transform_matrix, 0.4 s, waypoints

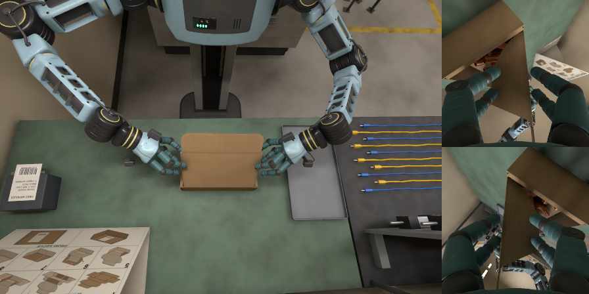R 500 -127 155, 29 75 -60, -83 -12 -55, 39, tips 19 -28 131, 19 27 131, -19 32 131, -19 -30 131. L 509 125 153, 25 -77 -59, 82 -16 55, 40, tips 19 28 131, 19 -28 131, -19 -35 131, -19 33 131. Base. Camera 667 -48 795, -31 7 -95, 4 100 6
right matrix: 0.482 -0.828 0.287 0.500 -0.650 -0.118 0.751 -0.127 -0.587 -0.549 -0.595 0.155; gripper: 0.039; thumb: 0.019 -0.028 0.131; index: 0.019 0.027 0.131; middle: -0.019 0.032 0.131; ring: -0.019 -0.030 0.131
left matrix: 0.520 0.818 0.247 0.509 0.622 -0.164 -0.766 0.125 -0.586 0.551 -0.594 0.153; gripper: 0.040; thumb: 0.019 0.028 0.131; index: 0.019 -0.028 0.131; middle: -0.019 -0.035 0.131; ring: -0.019 0.033 0.131
base: 0.000 0.000 0.000

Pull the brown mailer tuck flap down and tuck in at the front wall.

right matrix: 0.421 -0.871 0.254 0.504 -0.725 -0.156 0.670 -0.179 -0.544 -0.467 -0.697 0.162; gripper: 0.040; index: 0.019 0.028 0.131; middle: -0.019 0.028 0.131; ring: -0.019 -0.027 0.131
left matrix: 0.466 0.857 0.218 0.516 0.700 -0.206 -0.684 0.177 -0.541 0.472 -0.696 0.161; gripper: 0.041; middle: -0.019 -0.028 0.131; ring: -0.019 0.029 0.131
